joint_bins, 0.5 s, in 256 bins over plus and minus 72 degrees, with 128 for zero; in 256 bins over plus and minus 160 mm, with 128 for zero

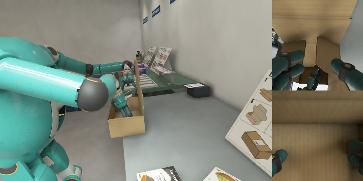R joints 76 33 -74 106 -132 90 1, 458 -34 831, 37 -6 -93, -5 -100 4, 92, tips 0 -55 146, 12 54 146, -12 54 147. L joints 46 57 -28 83 -73 83 14, 478 224 885, -8 -70 -71, 99 -13 1, 39, tips 0 29 145, 12 -27 147, -12 -28 147. Torso joints 472. Base. Camera 402 -735 1197, 12 95 -29, 98 -16 -9

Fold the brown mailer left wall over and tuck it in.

126 126 126 126 124 128 132 186 128 128 128 128 128 128 128 128 128 123 128 129 136 126 123 133 80 128 128 128 128 128 128 128 128 128 128 128 128 128
